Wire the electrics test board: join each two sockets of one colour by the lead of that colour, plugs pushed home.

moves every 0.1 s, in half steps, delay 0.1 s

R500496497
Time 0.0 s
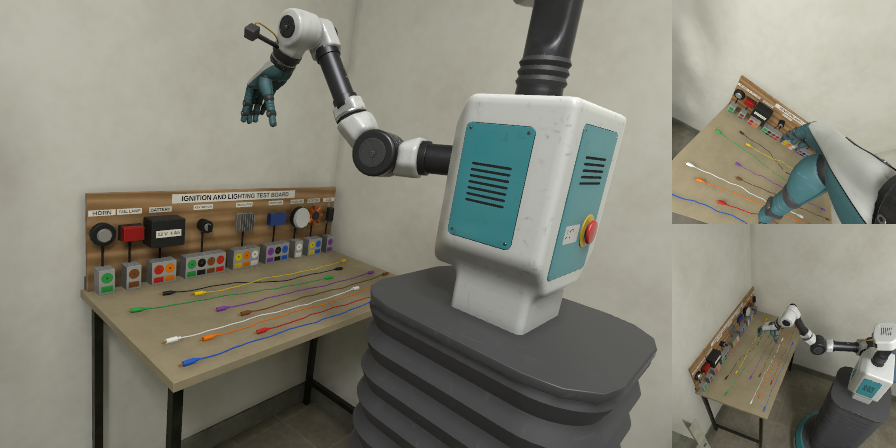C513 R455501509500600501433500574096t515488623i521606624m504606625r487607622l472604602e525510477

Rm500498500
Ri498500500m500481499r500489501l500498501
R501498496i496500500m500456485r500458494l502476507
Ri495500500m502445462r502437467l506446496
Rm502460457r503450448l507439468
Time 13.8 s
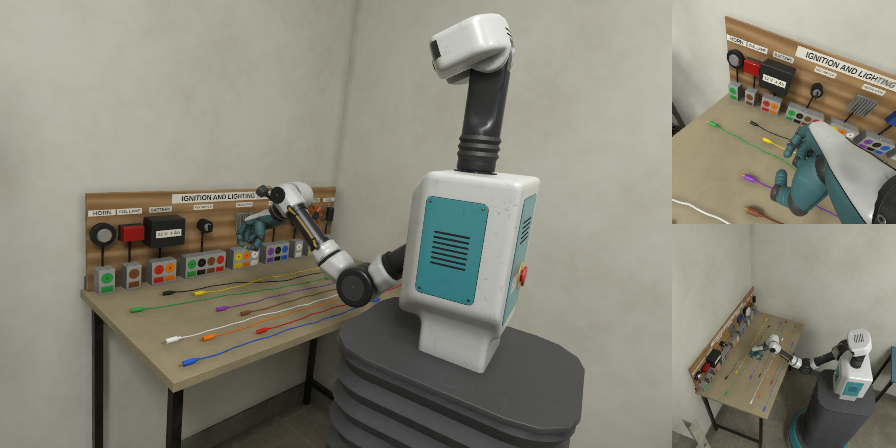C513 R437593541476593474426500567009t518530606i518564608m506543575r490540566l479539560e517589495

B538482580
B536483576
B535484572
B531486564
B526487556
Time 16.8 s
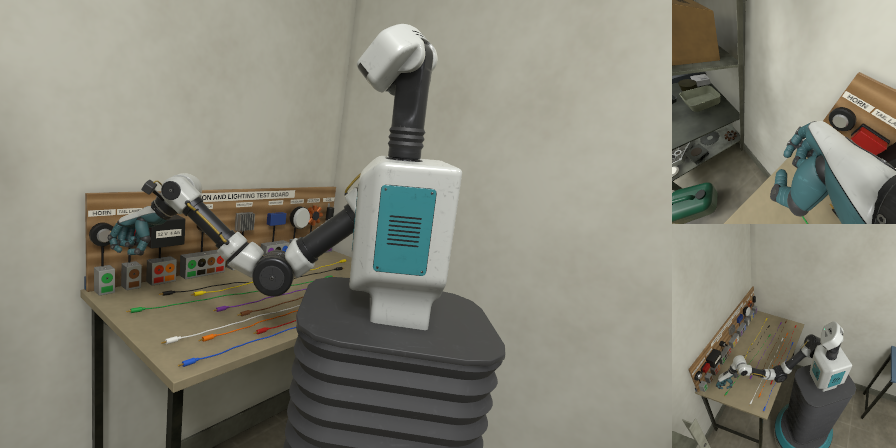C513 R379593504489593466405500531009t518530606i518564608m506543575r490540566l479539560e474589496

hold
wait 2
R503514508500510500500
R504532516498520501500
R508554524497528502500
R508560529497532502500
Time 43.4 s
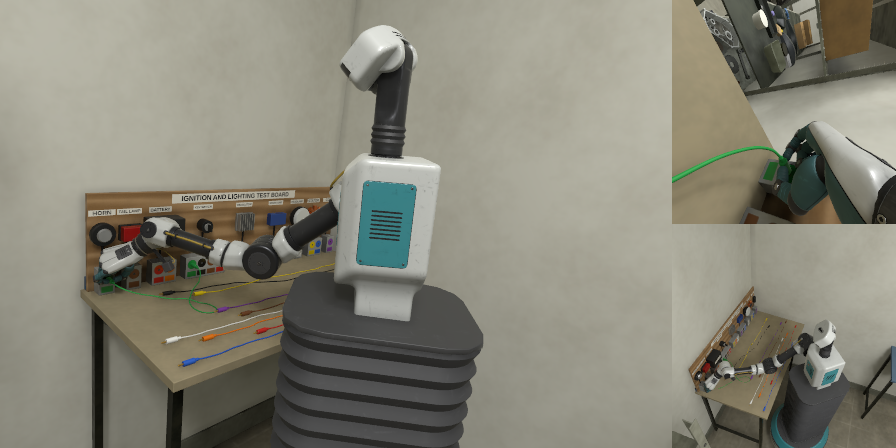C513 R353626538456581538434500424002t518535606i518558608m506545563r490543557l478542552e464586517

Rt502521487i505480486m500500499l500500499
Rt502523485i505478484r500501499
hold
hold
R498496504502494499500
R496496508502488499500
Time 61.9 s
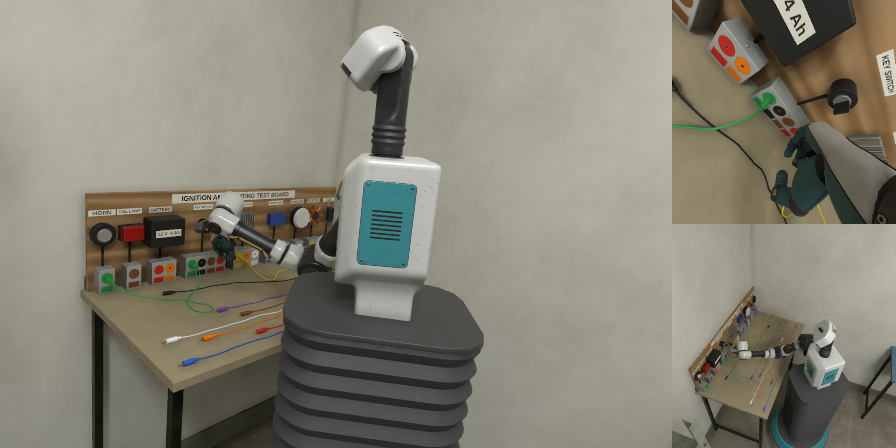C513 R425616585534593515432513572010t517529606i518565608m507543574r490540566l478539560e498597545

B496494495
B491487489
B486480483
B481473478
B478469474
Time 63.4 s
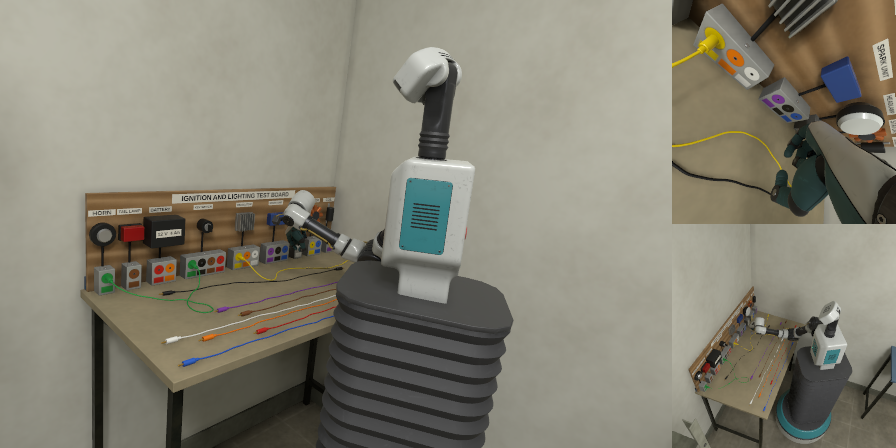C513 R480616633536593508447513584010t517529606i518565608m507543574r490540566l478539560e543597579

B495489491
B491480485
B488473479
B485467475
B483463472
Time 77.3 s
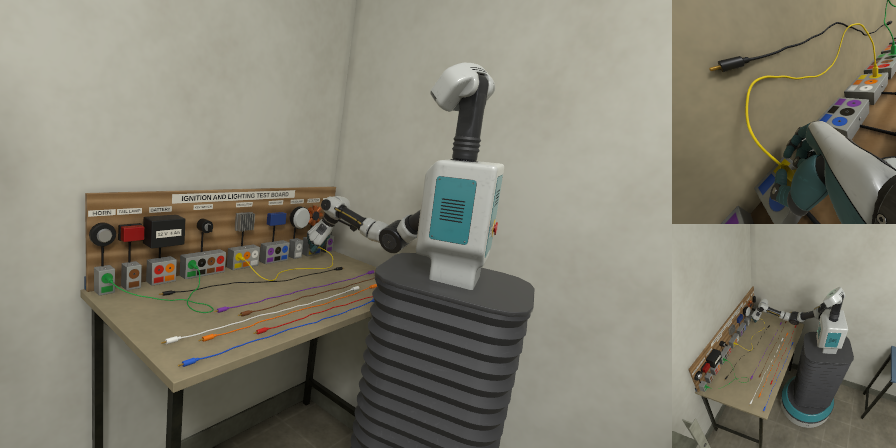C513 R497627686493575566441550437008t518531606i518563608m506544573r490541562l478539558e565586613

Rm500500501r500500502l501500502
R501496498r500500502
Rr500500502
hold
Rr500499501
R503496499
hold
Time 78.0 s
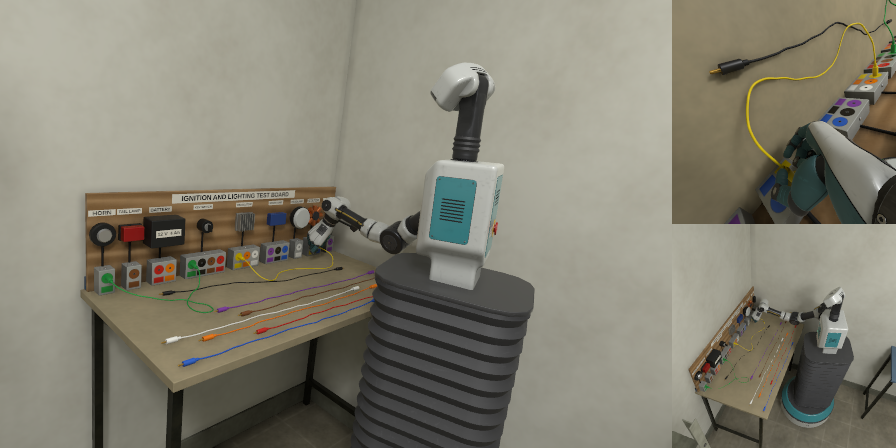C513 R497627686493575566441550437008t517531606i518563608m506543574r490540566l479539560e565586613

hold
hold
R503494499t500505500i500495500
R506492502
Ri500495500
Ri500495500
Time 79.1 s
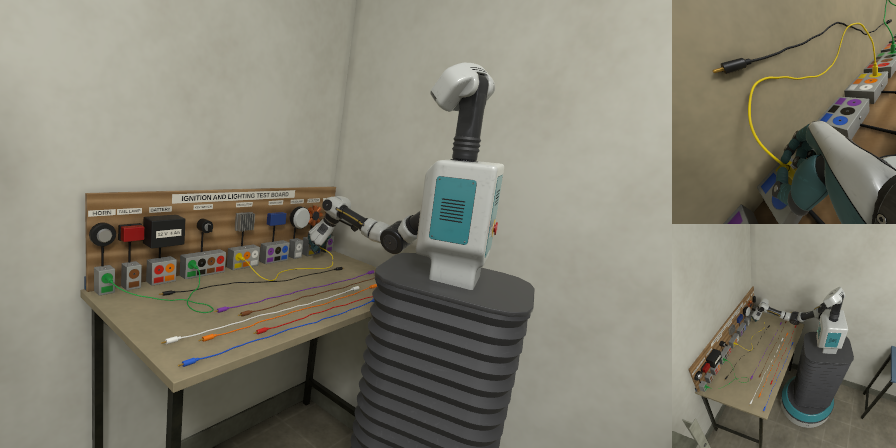C513 R497627686493575566441550437000t517533606i519553608m506543574r490540566l479539560e565586613

R494494501t502517492i503488491l501500497
R493494503500500500500m500500497r500500497
R491492506t502516492i503486491m500500497r500500497l501501497
Rm500500497r500500497
Rm500500497r500500497l500500498
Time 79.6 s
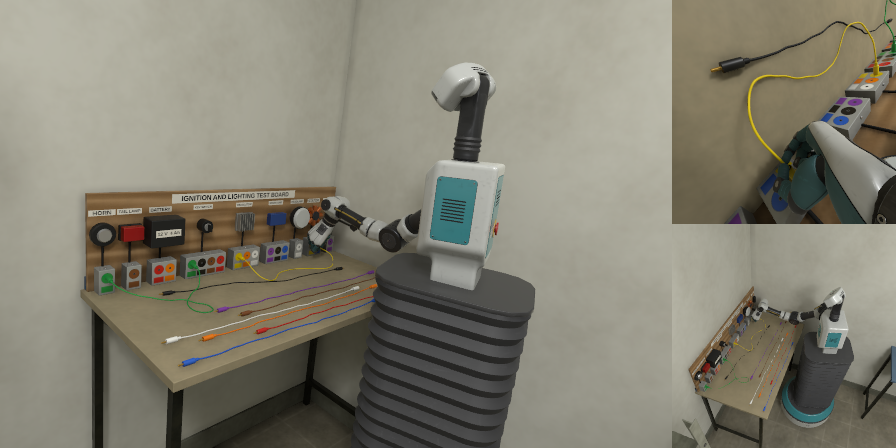C513 R497627686493575565441550436000t518538604i519552606m506544569r490540561l479540555e563585613

Rm500500497r500500497l500500498
hold
Rm500500497r500501498l500501498
hold
R492494502
R489494502m500501498r500501499l500501499
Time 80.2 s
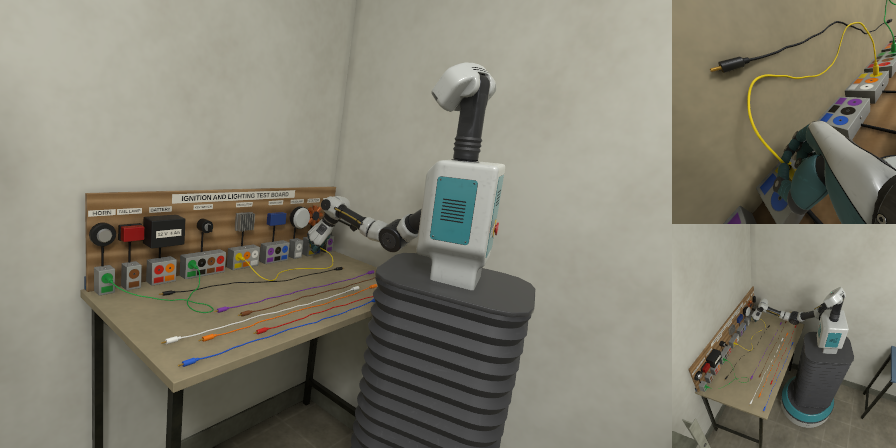C513 R497627686493575566441550436000t519538604i519552606m506544565r490541558l479541552e563585613

R487494506
R487492509
Rr499501499l500501499
hold
hold
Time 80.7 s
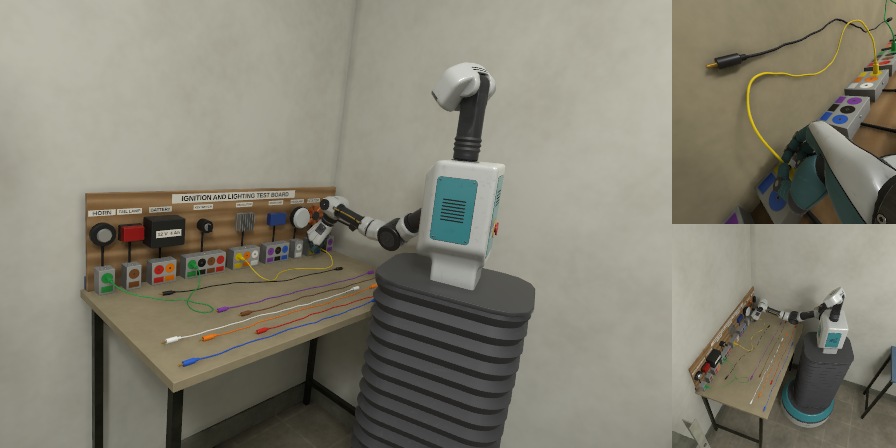C513 R496627687493575566441550436000t519538604i519552606m506545563r490542556l478542551e562584613

R500494500t501513494i502488493m500500501r500501500l500499500
R505494496t500505498i501497497m500499505r500499504l501498503
Rt499495501i499508500m500499509r500498508l501498506
Rt499491502i498512501m500501507l501498507
Rt499490503i498512502m500500506
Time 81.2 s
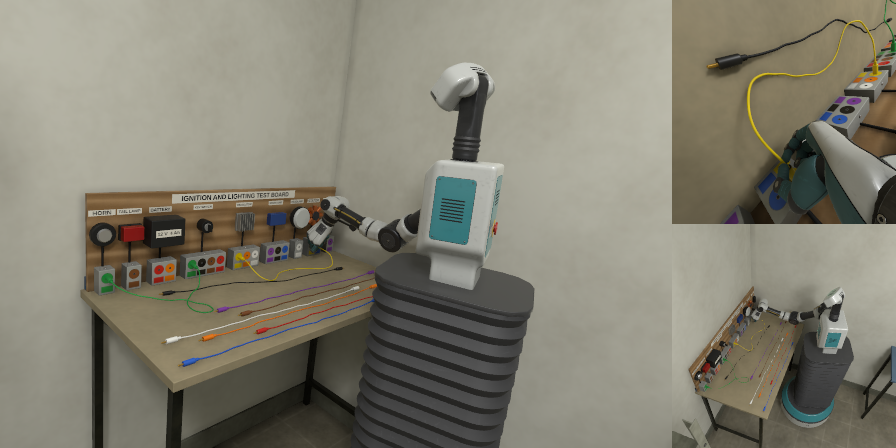C513 R496627687493575566441550437002t518534605i519559607m506544571r490540563l479540557e563585613

Rt500494501i499506501m500500502r500500502
Rt500499500m500500502r500500502l500500502
R502496497i500499500m500500501
hold
R501488484500502500500
R501472462498506499500
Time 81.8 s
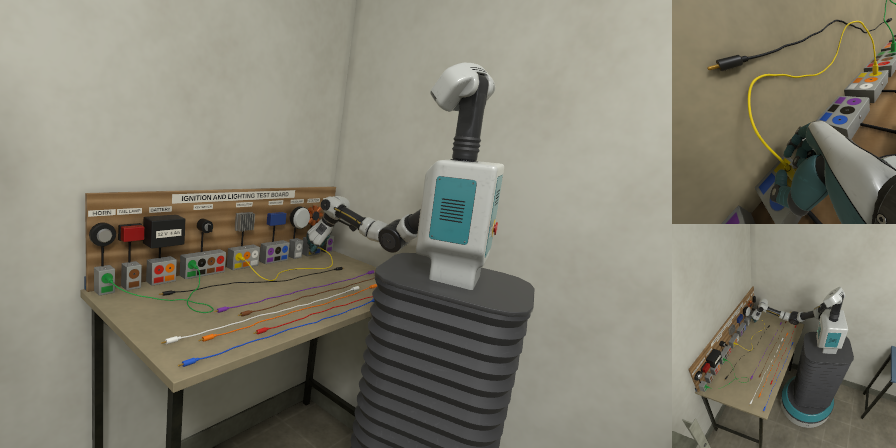C513 R496627686493575566441550437010t518529607i518564608m506544574r490540566l478539560e564586613

R497462434496510500500
R494458410494518498500
R487462401492522497500
R487468410492522497500
R490478434494516498500
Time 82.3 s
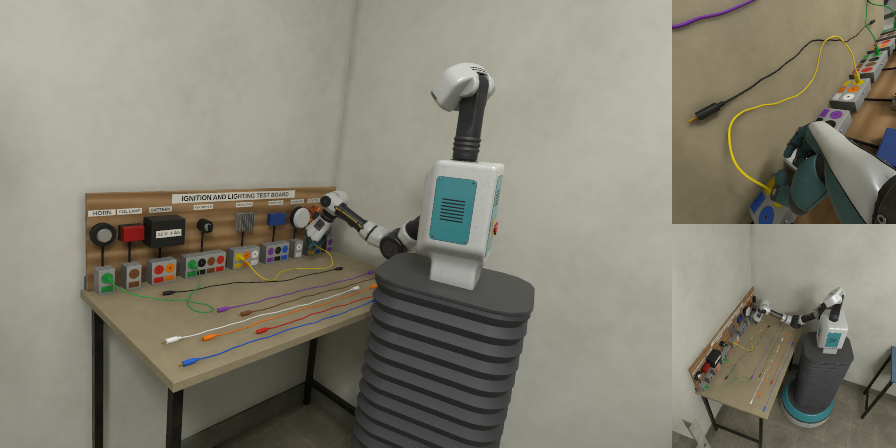C513 R495619668502578563433548443010t518529607i518564608m506544574r490540566l478539560e563593603

R496488466
hold
hold
hold
B500501501
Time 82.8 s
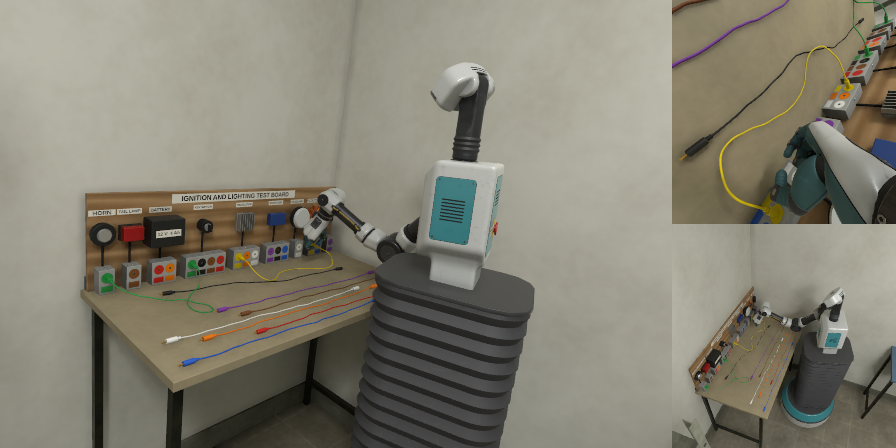C513 R494617662506579561431547445010t518529607i518564608m506544574r490540566l478539560e562594601

B503506509
B509517524
B515530540
B520541554
B523548565
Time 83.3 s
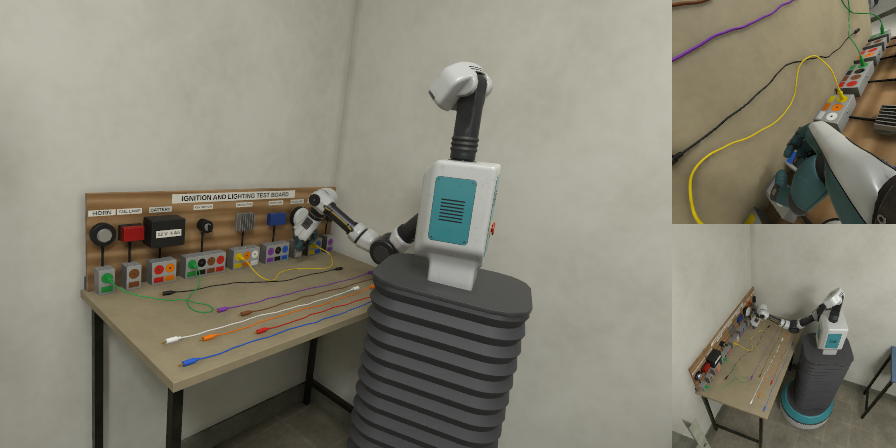C513 R476617648500579561435546439010t518529607i518564608m506544574r490540566l478539560e543594589

B524551569
B523552570
B522548564
B518539554
B514529541
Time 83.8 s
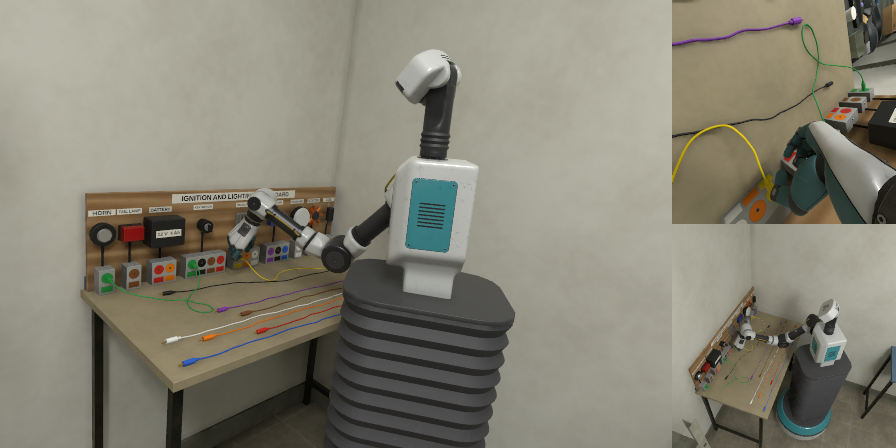C513 R425617597486579560452547426010t518529607i518564608m506544574r490540566l478539560e507594560

B508517524
hold
hold
hold
hold
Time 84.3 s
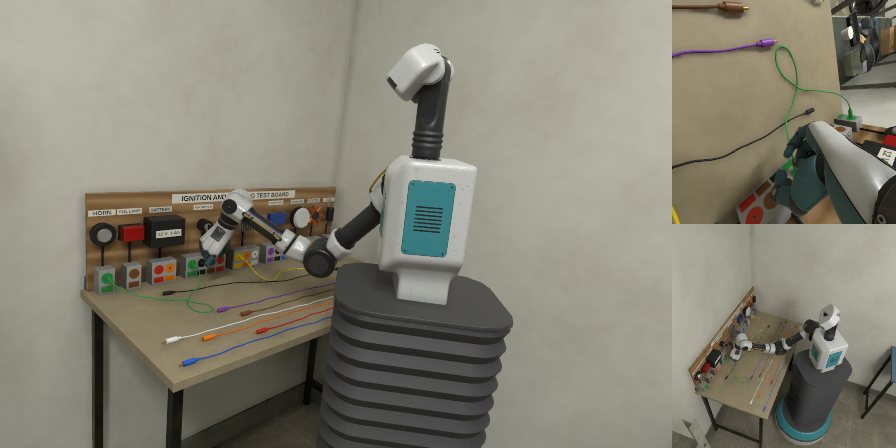C513 R417617585482579558456547423010t518529607i518564608m506544574r490540566l478539560e502594554

hold
R497496492500500500500
hold
R503496500
hold
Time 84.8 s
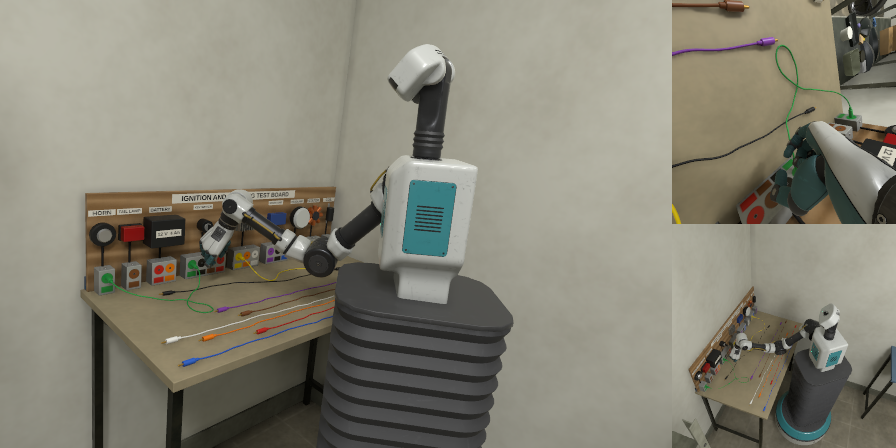C513 R416617585482579558456547423010t518529607i518564608m506544574r490540566l478539560e502594554

hold
R497496492496510498500
R491498487493520497500
R487498485490528497500
R487500482488532496500
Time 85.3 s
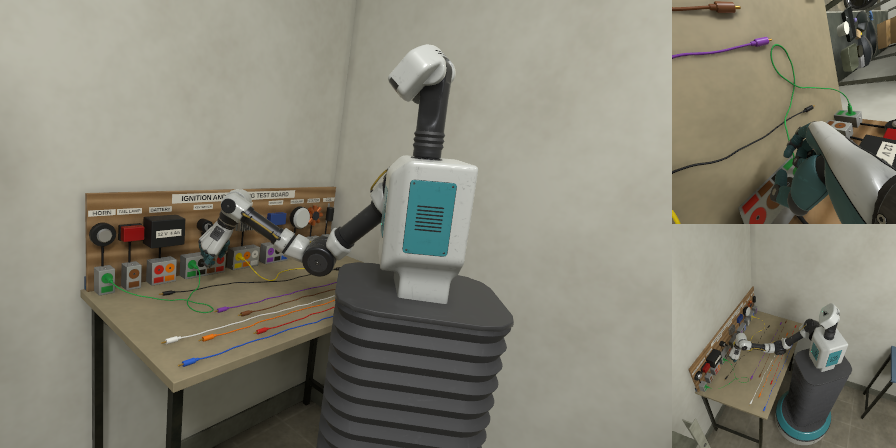C513 R415618583488581557450545426010t518529607i518564608m506544574r490540566l478539560e499592552

R487498482486534498500
R492498481487536499500
R493498480487536502500
R495498479486536505500
R496500481486534505500
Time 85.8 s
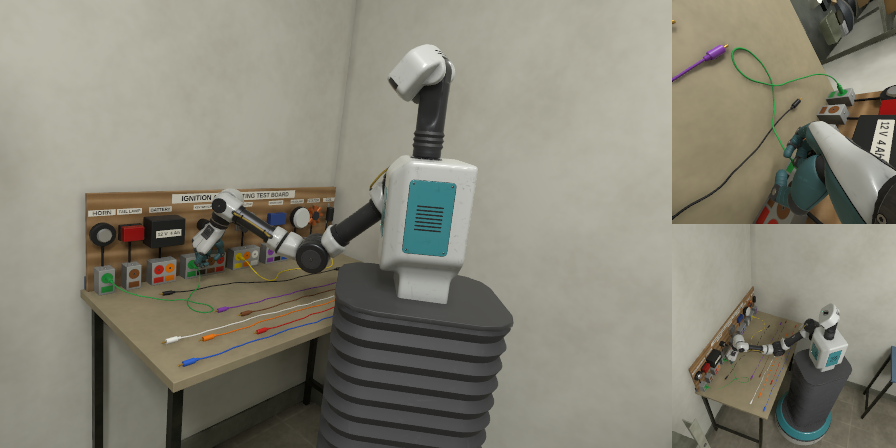C513 R413619579506588547430537439010t518529607i518564608m506544574r490540566l478539560e496590549

R497500482485534506500
R499500484485534506500
R499500484484534509500
R497500482484534509500
R497500482484534509500
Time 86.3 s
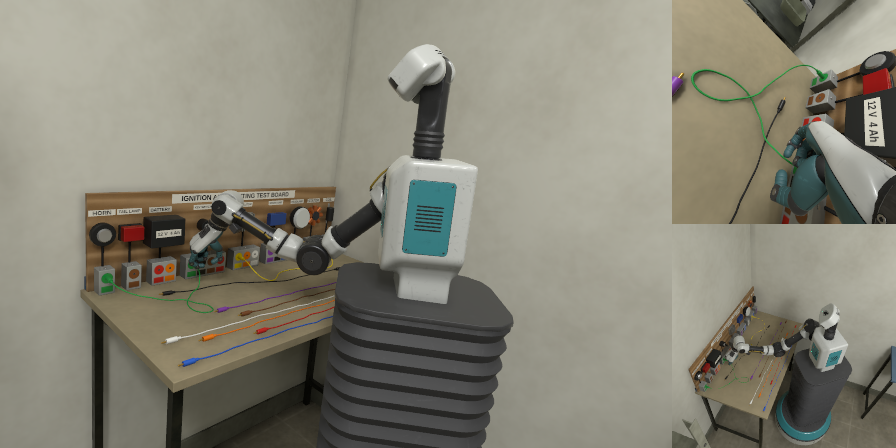C513 R412620574513594532412526459010t518529607i518564608m506544574r490540566l478539560e497592548

R494500485483534507500
R494502485483534507500
R491500484483532507500
R490502482481532508500
R487500485481532508500
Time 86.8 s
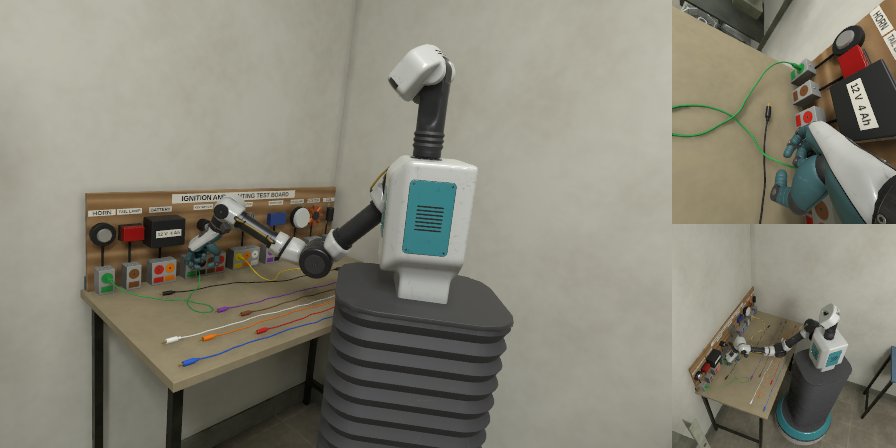C513 R410621570513598513402515484010t518529607i518564608m506544574r490540566l478539560e499593548

R487502485482534505500
R486502483482534505500
R485504481483534507500
R485504481484532509500
R483504483484534509500
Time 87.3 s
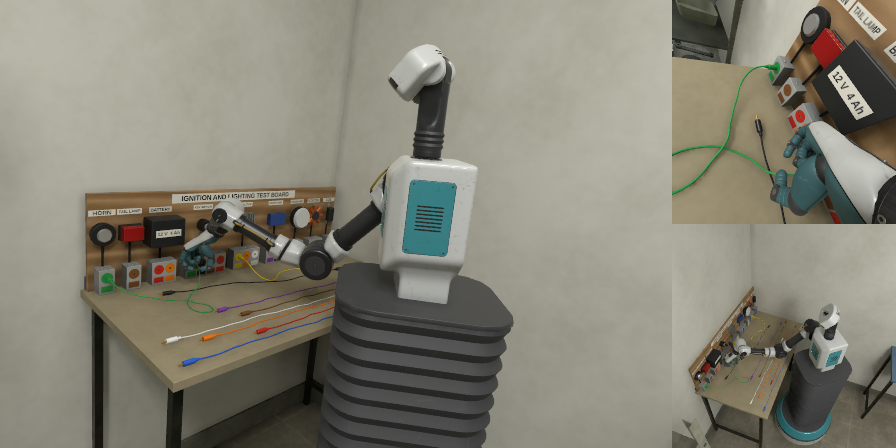C513 R406623565508599494401509512010t518529607i518564608m506544574r490540566l478539560e499594545

R482504481484534509500
R481506479484534509500
R480506478485534510500
R478506479486534512500
R480508478486534512500
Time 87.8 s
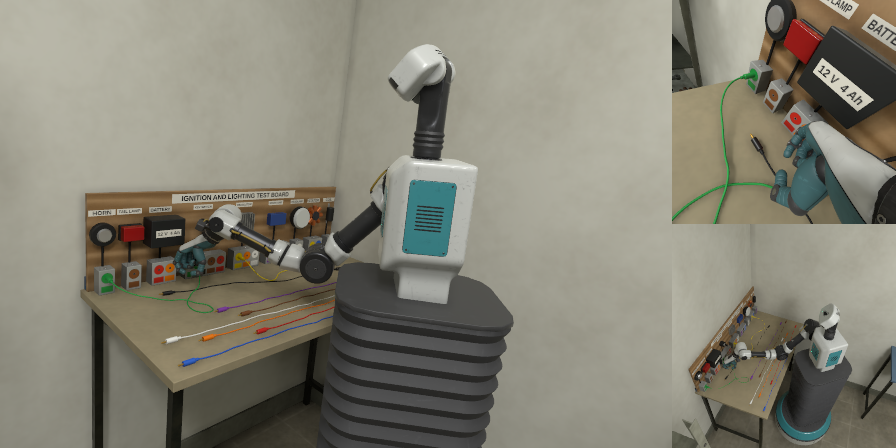C513 R401625561498598480407505537010t518529607i518564608m506544574r490540566l478539560e500595541

R481510479486534512500
R478510479489534512500
R477512482489534512500
R480514482489532512500
R485514486492530513500
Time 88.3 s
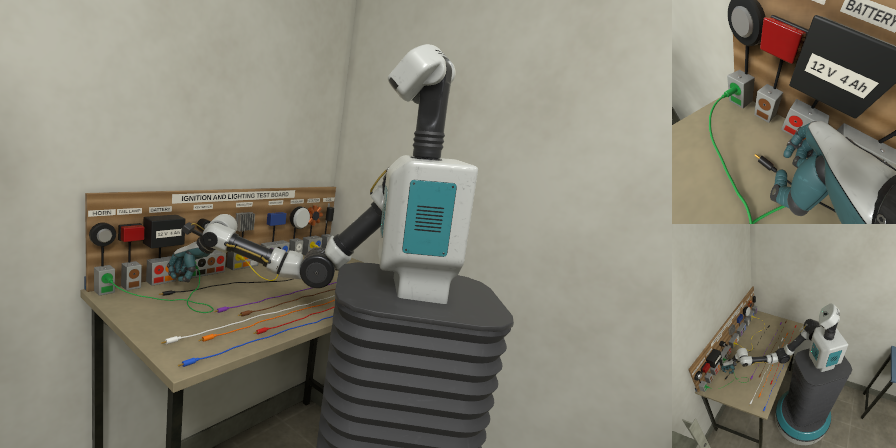C513 R393628555479594472424502565010t518529607i518564608m506544574r490540566l478539560e500596534

R489518488495524511500
R493518490499518508500
R498512494498510504500
hold
R502496499
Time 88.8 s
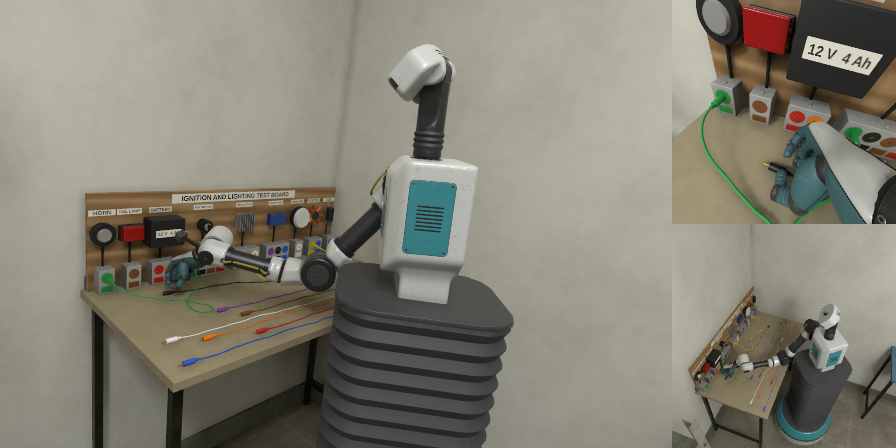C513 R390633553468591473435500576010t518529607i518564608m506544574r490540566l478539560e501597530

hold
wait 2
R500510497
R500524497
R500530497
R502524499t500505500i500495500
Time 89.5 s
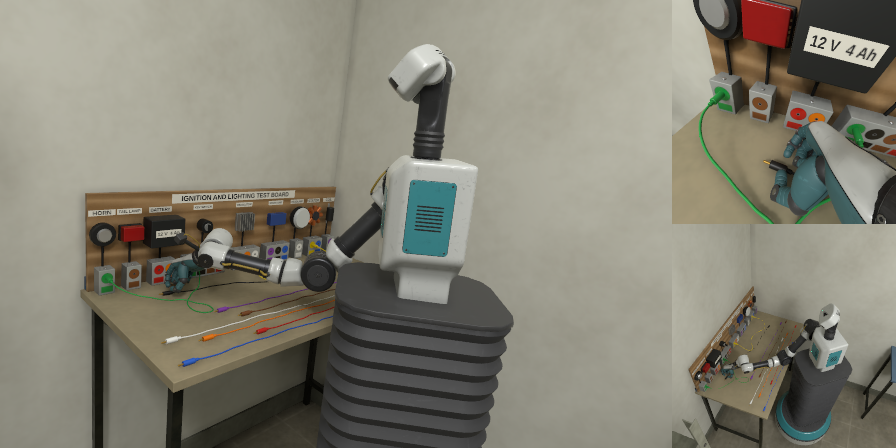C513 R390636553468591473435500576010t518529607i518564608m506544574r490540566l478539560e501597530

R502514499
R502506499i501495500
Ri501495500
R503500498500500500500i500495500
Rt500503497i501494496m500500499r500500499l501500499
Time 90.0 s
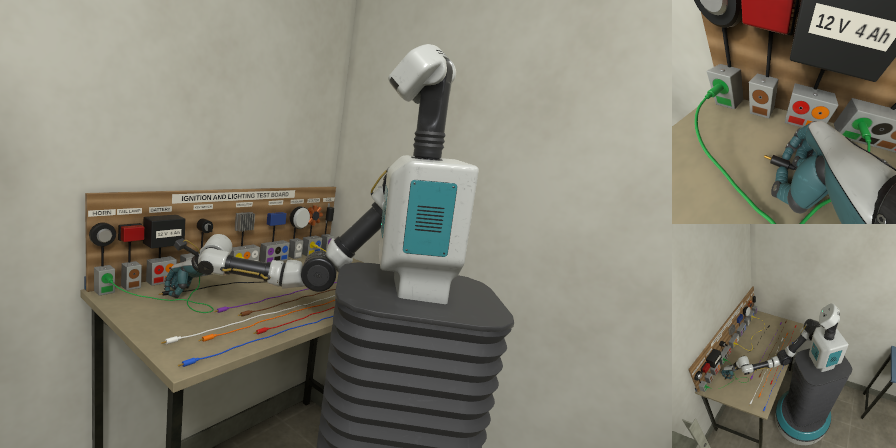C513 R390638553468591473435500576003t518534607i519559608m506544574r490540566l478539560e501597531

Rt501511493i502489492m500500497r500500497l501500497
Rt502517490i504485489
Ri503486491m500500497r500500497l501500497
Rt501513494i502487494m500500497r500500497l501500497
R504484502500504500500t501509497i502491497m500500497
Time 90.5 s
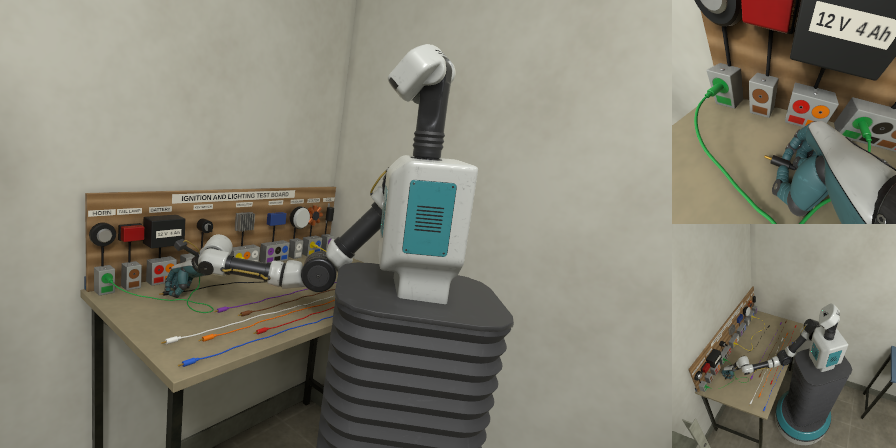C513 R390639553468591473435500576000t518535605i519557606m506544570r490540562l479539556e501597530

R507462507499512498500t500507497i500493497m500500497r500500497l500500498
R511446512495520496500m500500497r500501497l500500498
R515448519494530495500m500500497l500500498
R520458525493536493500m500500497r500501498l500501498
R523468526491538494500t501508496i502492495m500500497r500501498
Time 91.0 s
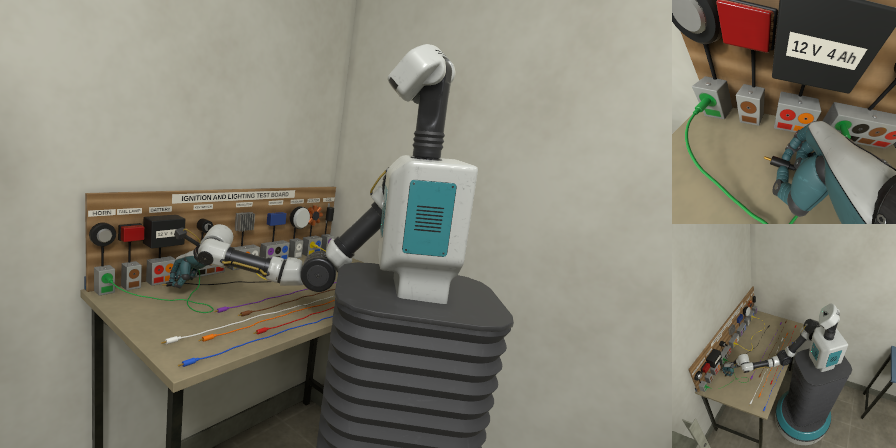C513 R393630557466591475449504586001t518535606i518557608m506544565r490541558l479539553e500596530

R523472526491538494500i501492496m500501498l500501499
R523478526489538495500r500501499l500501499
R523478526490538497500r500501499
R523482526490536497500l500501499
R523482526490538497500
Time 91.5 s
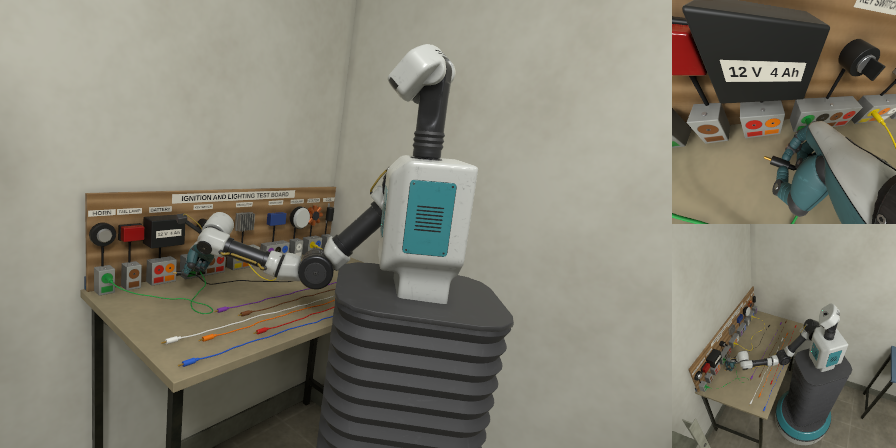C513 R398625564462590479480514597001t518535606i518557608m506545563r490542556l478541551e498595531

R526484526489538498500
R524486524489538498500
R524486527487536499500
R522488528487536499500
R522488531487536499500
